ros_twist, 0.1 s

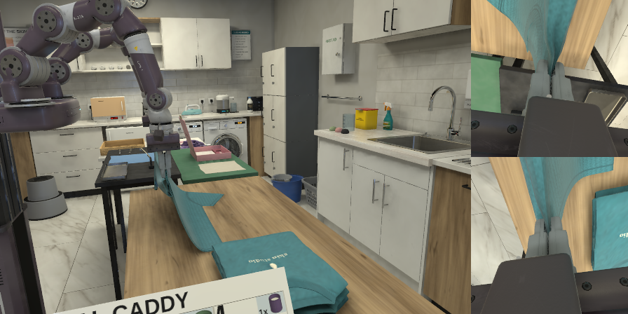R 428 -306 1081, 0 1 -100, 100 1 0, 6. L 426 310 1081, 1 0 -100, -100 0 -1, 6. Base. Camera 370 -1300 1346, 27 94 -22, 96 -28 -4

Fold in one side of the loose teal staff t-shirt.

right_twist: {linear: {x: -0.091, y: 0.009, z: 0.120}, angular: {x: 0.00, y: 0.00, z: 0.00}}
right_gripper: {position: 0.007}
left_twist: {linear: {x: -0.087, y: 0.010, z: 0.118}, angular: {x: 0.00, y: 0.00, z: 0.00}}
left_gripper: {position: 0.006}
cmd_vel: {linear: {x: 0.000, y: 0.000}, angular: {z: 0.00}}
